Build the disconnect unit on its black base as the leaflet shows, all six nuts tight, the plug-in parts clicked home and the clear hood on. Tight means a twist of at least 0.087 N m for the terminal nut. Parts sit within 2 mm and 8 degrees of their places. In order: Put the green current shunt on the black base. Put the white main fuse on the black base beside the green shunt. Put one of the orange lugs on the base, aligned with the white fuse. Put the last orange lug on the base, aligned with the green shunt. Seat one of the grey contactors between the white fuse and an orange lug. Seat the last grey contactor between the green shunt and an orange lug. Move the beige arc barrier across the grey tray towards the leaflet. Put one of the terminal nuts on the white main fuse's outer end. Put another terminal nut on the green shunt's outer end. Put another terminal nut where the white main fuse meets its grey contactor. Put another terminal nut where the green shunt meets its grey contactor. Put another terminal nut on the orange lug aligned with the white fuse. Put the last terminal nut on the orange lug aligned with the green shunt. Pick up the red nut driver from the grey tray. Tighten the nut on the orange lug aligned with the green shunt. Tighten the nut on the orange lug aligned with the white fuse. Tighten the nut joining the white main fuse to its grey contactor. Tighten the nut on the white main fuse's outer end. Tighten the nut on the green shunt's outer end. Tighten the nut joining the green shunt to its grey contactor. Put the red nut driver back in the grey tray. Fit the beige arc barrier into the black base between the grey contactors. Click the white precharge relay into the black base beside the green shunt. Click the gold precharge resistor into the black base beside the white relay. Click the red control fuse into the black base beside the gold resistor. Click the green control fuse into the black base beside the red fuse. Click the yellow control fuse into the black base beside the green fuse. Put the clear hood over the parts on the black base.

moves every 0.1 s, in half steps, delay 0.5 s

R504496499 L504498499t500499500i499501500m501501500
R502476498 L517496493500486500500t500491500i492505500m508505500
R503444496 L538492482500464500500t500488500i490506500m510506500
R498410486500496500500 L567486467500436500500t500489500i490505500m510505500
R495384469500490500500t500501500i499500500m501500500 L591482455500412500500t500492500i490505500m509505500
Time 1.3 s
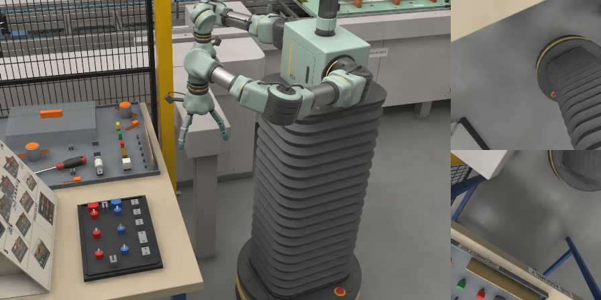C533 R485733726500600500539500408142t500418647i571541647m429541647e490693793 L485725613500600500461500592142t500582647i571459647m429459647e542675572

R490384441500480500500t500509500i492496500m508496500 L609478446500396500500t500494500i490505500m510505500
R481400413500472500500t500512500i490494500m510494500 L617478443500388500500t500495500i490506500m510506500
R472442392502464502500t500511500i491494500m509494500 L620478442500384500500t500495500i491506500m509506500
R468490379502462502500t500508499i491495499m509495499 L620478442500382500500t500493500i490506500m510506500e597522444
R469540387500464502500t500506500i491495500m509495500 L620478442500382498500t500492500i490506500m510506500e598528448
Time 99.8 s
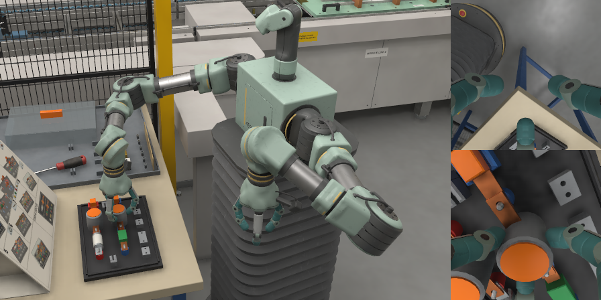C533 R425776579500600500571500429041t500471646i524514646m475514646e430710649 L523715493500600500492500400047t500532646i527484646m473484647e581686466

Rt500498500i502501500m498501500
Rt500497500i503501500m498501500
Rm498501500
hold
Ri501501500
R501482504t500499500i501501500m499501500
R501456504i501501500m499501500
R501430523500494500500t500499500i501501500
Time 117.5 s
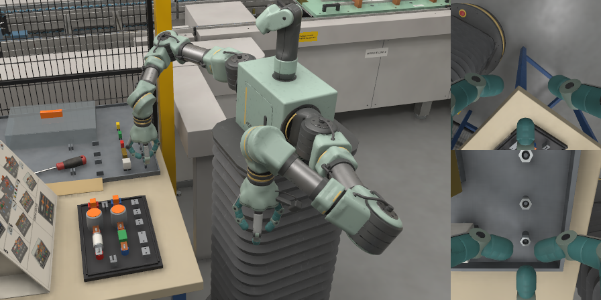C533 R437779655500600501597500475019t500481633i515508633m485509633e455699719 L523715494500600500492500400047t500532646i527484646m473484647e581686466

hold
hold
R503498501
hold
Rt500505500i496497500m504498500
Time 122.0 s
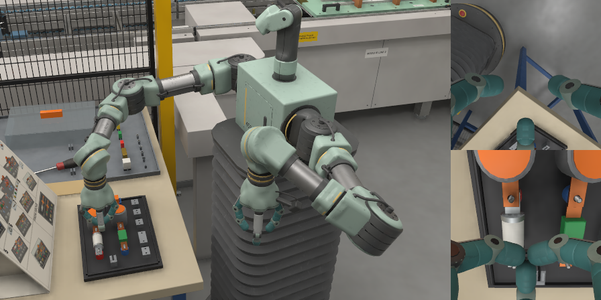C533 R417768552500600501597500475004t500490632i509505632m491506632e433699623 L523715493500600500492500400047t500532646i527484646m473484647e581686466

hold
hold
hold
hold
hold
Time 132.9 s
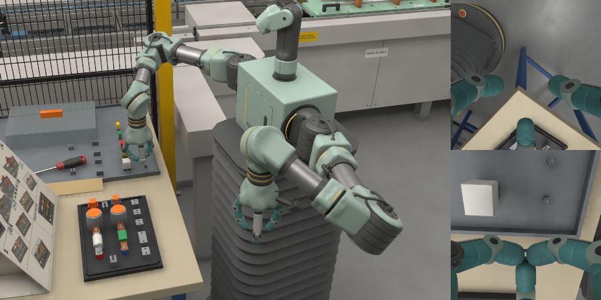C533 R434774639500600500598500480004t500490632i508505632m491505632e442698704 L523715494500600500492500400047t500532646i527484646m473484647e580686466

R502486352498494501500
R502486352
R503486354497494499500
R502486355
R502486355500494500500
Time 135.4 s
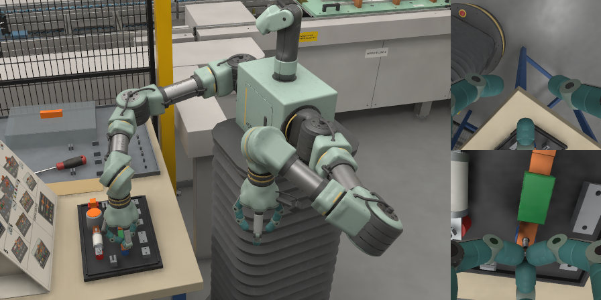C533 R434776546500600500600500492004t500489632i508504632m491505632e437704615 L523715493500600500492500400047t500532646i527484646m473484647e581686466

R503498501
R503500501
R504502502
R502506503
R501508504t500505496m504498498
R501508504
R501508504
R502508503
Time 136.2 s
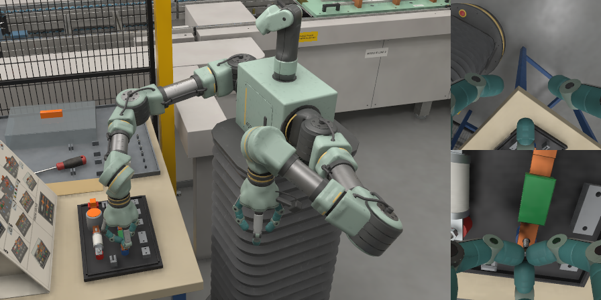C533 R434776546500600500600500492004t500490632i508504632m490504632e437704615 L523715493500600500492500400047t500532646i527484646m473484647e581686466

R501508502
R501508502
R501508502
hold
hold
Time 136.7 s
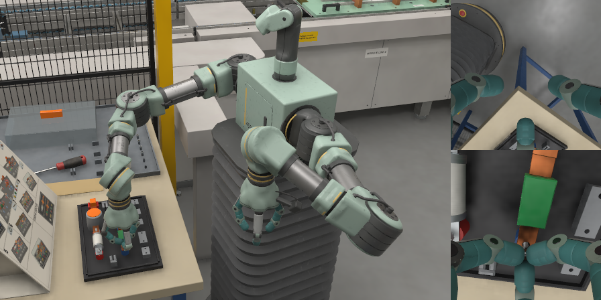C533 R434778546500600500600500492004t500490632i508505632m490504632e437705615 L523715493500600500492500400047t500532646i527484646m473484647e581686466

hold
R501498502
hold
hold
hold
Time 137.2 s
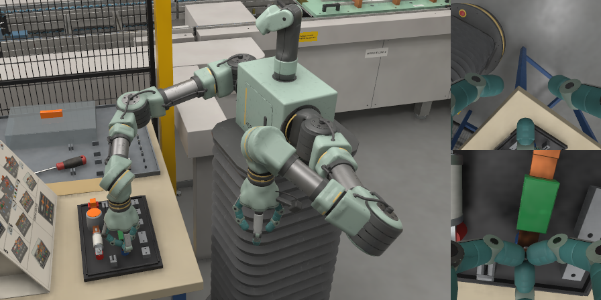C533 R434780546500600500600500492004t500490632i509505632m490504632e437706615 L524715494500600500492500400047t500532646i527484646m473484647e581686466

Rt500503498i498498498m502499498
Rt500501500i499500500m501500500
Rt500499500i501501500m499501500
Rt500498500i502501500m498501500
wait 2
R502488506t500499500
R504464509m500501500
R508446526i500501500
R514440560500502500500
R523454600500504500500t500496500i504503500m496502500
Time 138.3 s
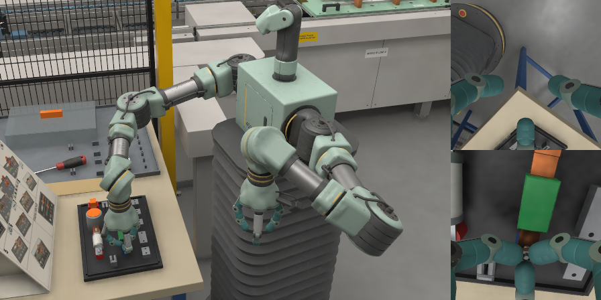C533 R434780546500600500600500492008t500488632i511506632m489505632e437706615 L523716493500600500492500400047t500532646i527484646m473484647e581686466

R528470628500506500500i504502500
R532488642
R534496645502506499500
R534502645
R534504645502506499500
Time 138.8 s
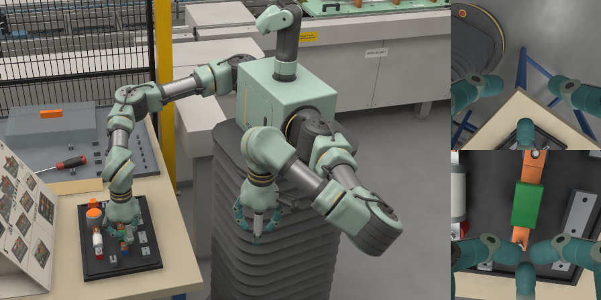C533 R436773550500600500600500491009t500487632i511507633m489506632e435702619 L524716493500600500492500400047t500532646i527484646m473484647e581686466

R533504644500506500500t500499501
R530504646
R526504646500506500500
R519506648
R512506648502506499500
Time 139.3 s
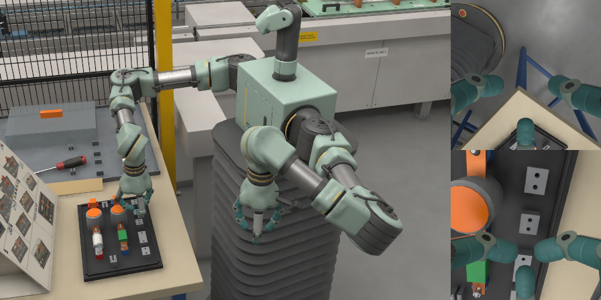C533 R442771580500600500599500488017t500484632i515508633m485508632e428700648 L523715494500600500492500400047t500532646i527484646m473484647e581686466

R503506649502506499500
R495504648502506499500
R486506649500506500500
R480506646500506500500
R470506645500506500500
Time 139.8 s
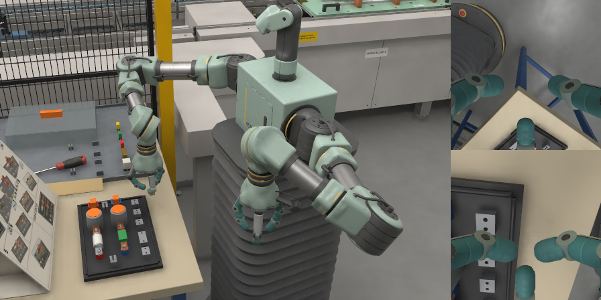C533 R447773609499600500599500484018t500483633i515508633m485508632e431701676 L523715494500600500492500400047t500532646i527484646m473484647e581686466

R463506643
R457506641500506500500
R456508640
R455510638500506500500
R458514629
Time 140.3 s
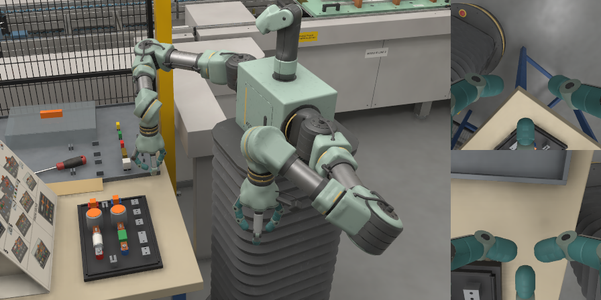C533 R444774634500600500598500480018t500483633i515508633m485508632e440699700 L523715494500600500492500400047t500532646i527484646m473484647e581686466

R464522608501504502500
R474526580501504502500
R485520546
hold
hold
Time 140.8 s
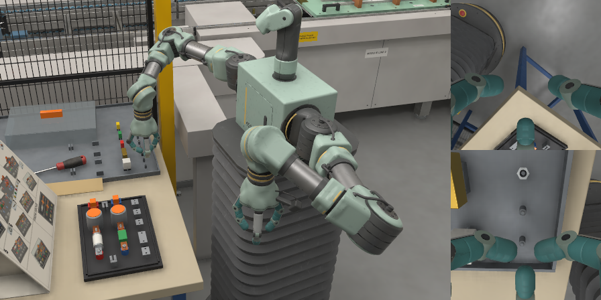C533 R435776664500600499597499476018t500483633i515508633m485508632e463696726 L523715494500600500492500400047t500532646i527484646m473484647e581686466

R501498502
hold
hold
hold
R502498499
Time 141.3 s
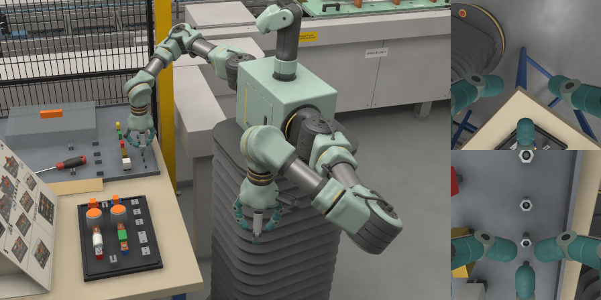C533 R431780675500600500597500475018t500483633i515508633m485508632e468696730 L523715494500600500492500400047t500532646i527484646m473484647e580686466

R503498498
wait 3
R502508499
R502520499502498499500
R502530499
R503530501
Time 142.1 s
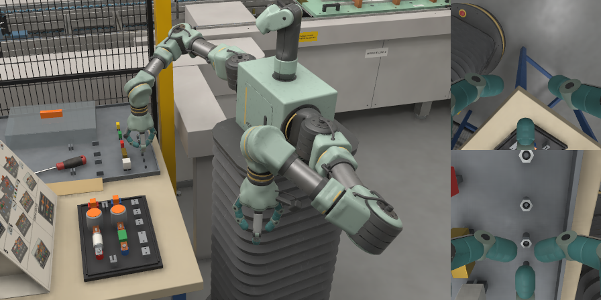C533 R431780674500600500597500475018t500483633i515508633m485508632e468696730 L523715494500600500492500400047t500532646i527484646m473484647e581686466

R503520501
R503510501
hold
hold
hold
Rt500505500i496498500m504499500
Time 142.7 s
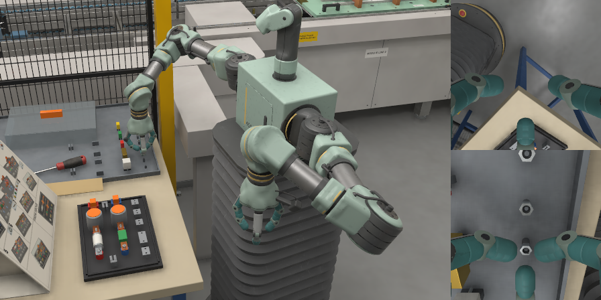C533 R431784674500600500597500476018t500483633i515508633m485508632e466697728 L523715494500600500492500400047t500532646i527484646m473484647e581686466

Rm504498500
Rt500505500i496497500m504498500
Rt500505500i496497500m504498500
Rt500505500i496497500m504498500
Rt500505500i495498500m504498500
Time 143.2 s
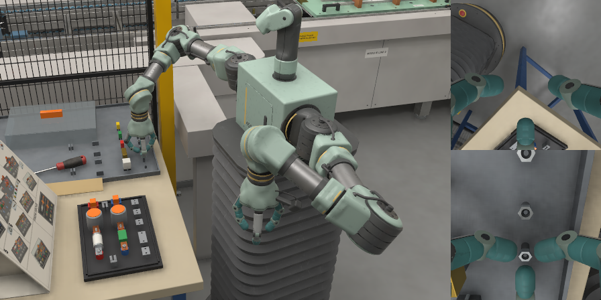C533 R432785674500600500597500476017t500484633i514508633m485508632e466698728 L523715494500600500492500400047t500532646i527484646m473484647e581686466

Rt500501499i498499499m501499499
Rt500502497i495498496m504497496
Rt500503497i495497495
hold
Rt500503498
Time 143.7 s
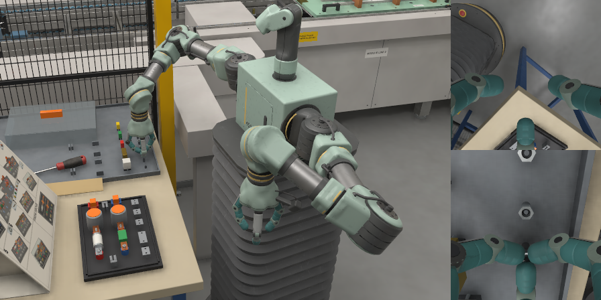C533 R431785674500600500597500476005t500490633i510505633m490506633e466698728 L523715494500600500492500400047t500532646i527484646m473484647e581686466

Rt500504497i495497496m505497496
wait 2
R499474496t500502499i497498498m503498498
R499448484t500503498i496497497m504498497
R491434451500498500500t500502498i496498497m503499498e471486481
R487436415500496500500t500503498e441486455
R480452384
R477466369500494500500
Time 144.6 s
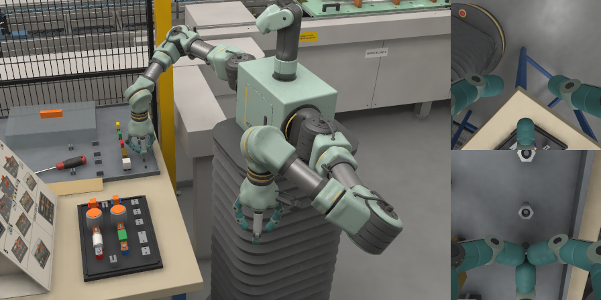C533 R432785674500600500597500476004t500490632i509505632m490505632e466698728 L523715494500600500492500400047t500532646i527484646m473484647e580686466

R476478362500494500500
R476484360500494500500
R478484359500494500500
R478486359498494501500
R478484359498494501500
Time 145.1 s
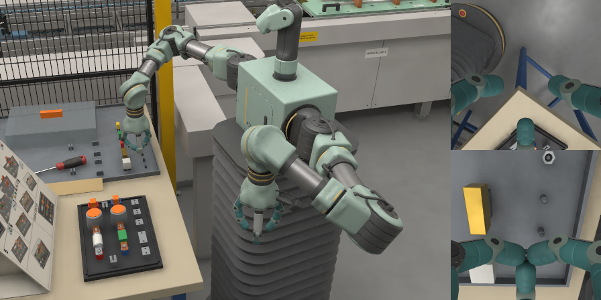C533 R428775659500600501597500478004t500490632i509505632m490505632e456695720 L523715494500600500492500400047t500532646i527484646m473484647e580686466

R478486359498494501500
R476486360498494501500
R476486360500494500500
R477486361500494500500
R477484361498494501500
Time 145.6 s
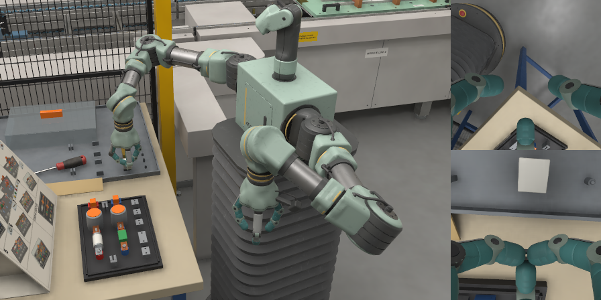C533 R423772631500600501598500482004t500490632i509505632m490505632e439696697 L523715494500600500492500400047t500532646i527484646m473484647e581686466

R477484361498494501500
R476486360498494501500
R476488360498494501500
R477490361498494501500
R478500366498494501500
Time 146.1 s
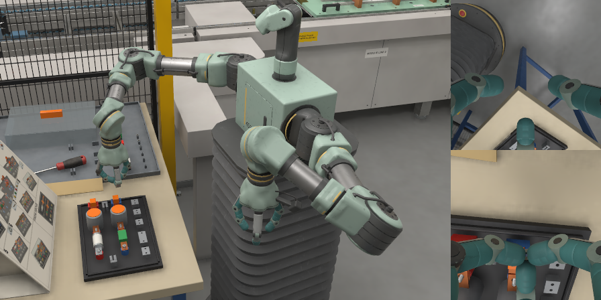C533 R419770606501600501599500485004t500490632i509505632m491506632e430697676 L523715494500600500492500400047t500532646i527484646m473484647e581686466

R480514376498494501500i496497497m504498498
R485534409i496496496m505498497
R491548446i495496496m505497497
R496542479
hold
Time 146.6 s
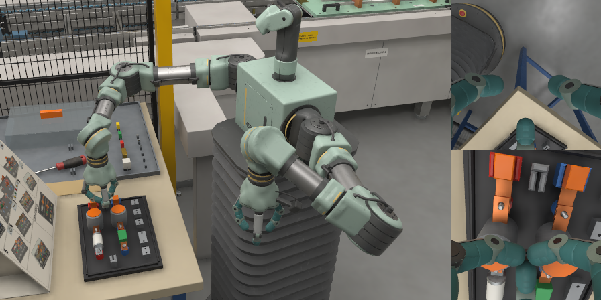C533 R413768575500600500599500490004t500490632i509505632m491506632e428697643 L523715493500600500492500400047t500532646i527484646m473484647e581686466

Ri496497497m504498497
Rt500502499i497497498
hold
hold
Rt500503498m503499498
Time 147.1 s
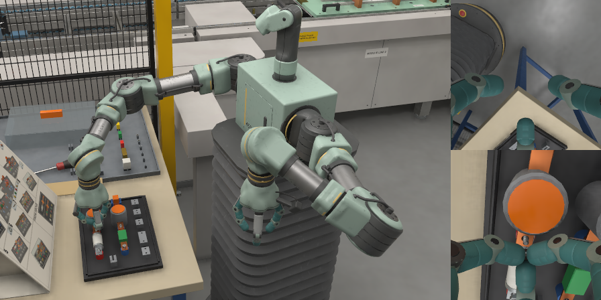C533 R411775563500600500600500492004t500490633i509505632m491505632e431701630 L523716493500600500492500400047t500532646i527484646m473484647e581686466

hold
hold
R501496504
hold
R501496504
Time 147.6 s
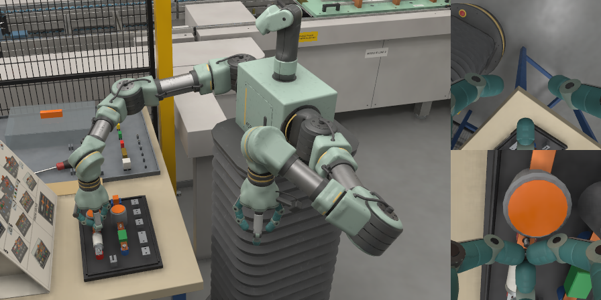C533 R411776563500600500600500492004t500490633i509504633m491505632e432702629 L524715493500600500492500400047t500532646i527484646m473484647e581686466

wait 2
R502498503502498499500
R503498505
R503500505
R503502505
R502506503
R502508503
R501508502
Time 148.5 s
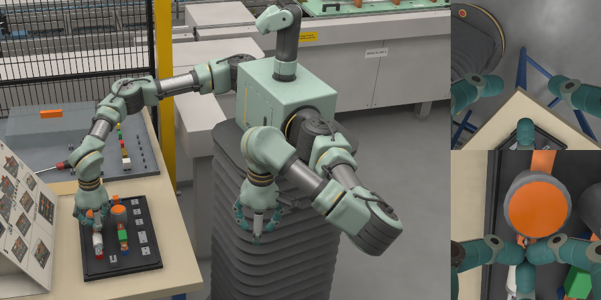C533 R411775563500600500600500492004t500490633i509504633m491505632e432702629 L523715493500600500492500400047t500532646i527484646m473484647e581686466

R502508503
R502508503
R502508503
R502508503
R502508503
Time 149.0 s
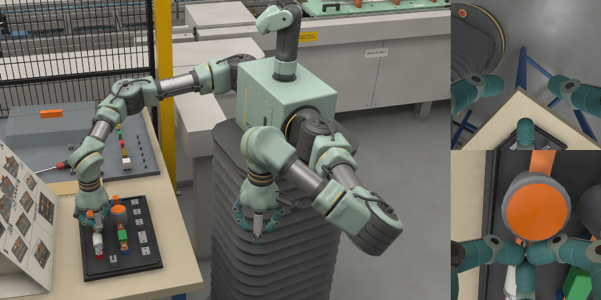C533 R411777563501600501600499493004t500490633i509504633m491505632e432703629 L523715493500600500492500400047t500532646i527484646m473484647e581686466

R502506503
hold
Ri496498497m503498498
Rt500504497m503497497
Ri495497496m504497497
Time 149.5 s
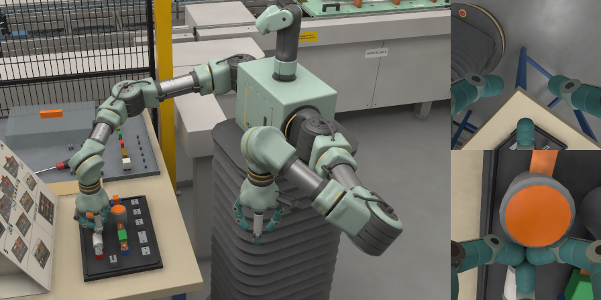C533 R411779563501600501600500493004t500490633i509504633m491505632e432704629 L523715493500600500492500400047t500532646i527484646m473484647e581686466

hold
R502498503
hold
hold
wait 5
Ri495498497
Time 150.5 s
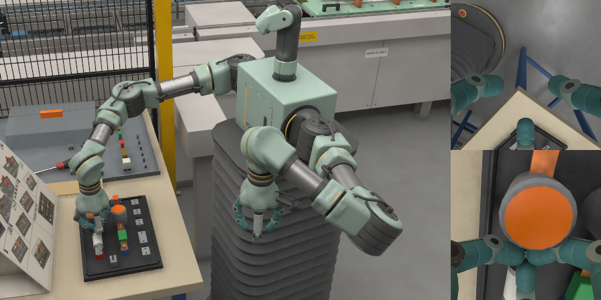C533 R411779563501600501600499493005t500489633i510504632m490505632e432704629 L523715493500600500492500400047t500532646i527484646m473484647e581686466

Rt500502499i498499499m502498499
Rt500499500i501500500m499500500
Rt500498500i502501500m498501500
Rt500498500
hold
Rt500499500
R501482504
R501458509
R506442537500502500500
R512442576t500499500i501501500
R519460615500504500500t500496500i504503500m496502501
R521478640500506500500t500496500
R522494649500506500500
R522502649500508500500
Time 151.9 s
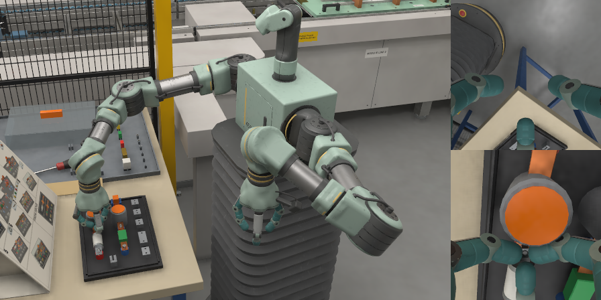C533 R411775564500600501600500492009t500487633i511505632m489506632e431701630 L523716493500600500492500400047t500532646i527484646m473484647e581686466

R524506648
R524506648499506498500
R525506649499506498500
R523506650500506500500
R523508650502506499500
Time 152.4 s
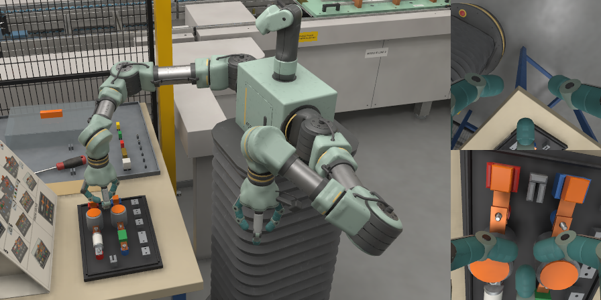C533 R415770589500600500599500489017t500483633i515508632m485508633e428697657 L523715494500600500492500400047t500532646i527484646m473484647e581686466

R522508649502506499500
R522508649502508499500
R524506648
R524506648500506500500
R524506648500506500500
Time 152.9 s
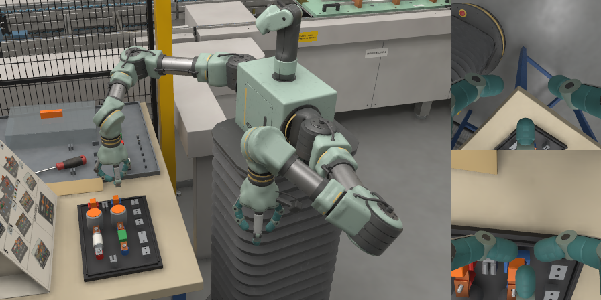C533 R419772618500600500599500485018t500483633i515508632m485508633e433698685 L523715494500600500492500400047t500532646i527484646m473484647e581686466

R524506648500508500500
R524506648
R523508646500506500500
R523512646500506500500
R522518630500506500500
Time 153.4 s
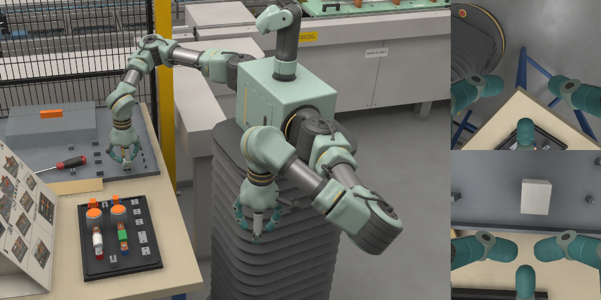C533 R423774644500600500598500481018t500483633i515508632m485508633e444697706 L523715494500600500492500400047t500532646i527484646m473484647e581686466

R517526609
R513526573
R506518542
R504508517500502500500
hold
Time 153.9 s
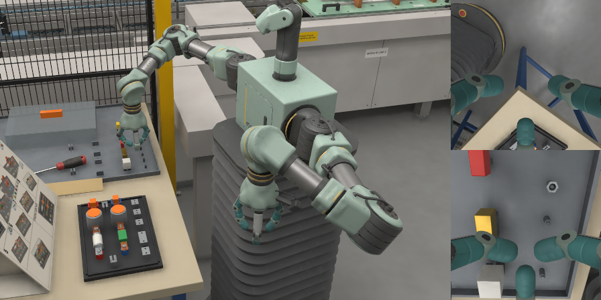C533 R427776675500600500597500476018t500483633i515508632m485508633e467696729 L523715494500600500492500400047t500532646i527484646m473484647e581686466

hold
hold
hold
hold
R503496498
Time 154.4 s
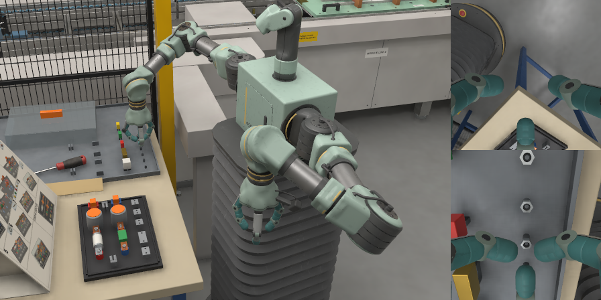C533 R428780685500600500597500475018t500483633i515508632m485508633e473695733 L523715494500600500492500400047t500532646i527484646m473484647e580686466

hold
R502496496
hold
R502498499
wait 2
R503510501501498502500
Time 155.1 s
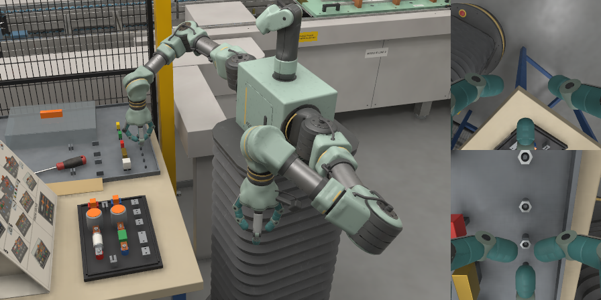C533 R429780684500600500597500474018t500483633i515508632m485508633e473695733 L523715494500600500492500400047t500532646i527484646m473484647e580686466

R504522499503496501500
R504530499
R503530501
R503520501500498500500
R502510499
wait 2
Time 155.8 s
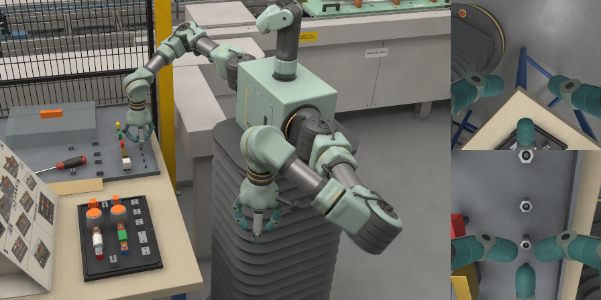C533 R429782684500600500597500476018t500483633i515508632m485508633e472696732 L523715494500600500492500400047t500532646i527484646m473484647e580686466

hold
Rt500506500i496498500m505498500
hold
Ri496498500m505498500
Rt500505500i495498500m505497500
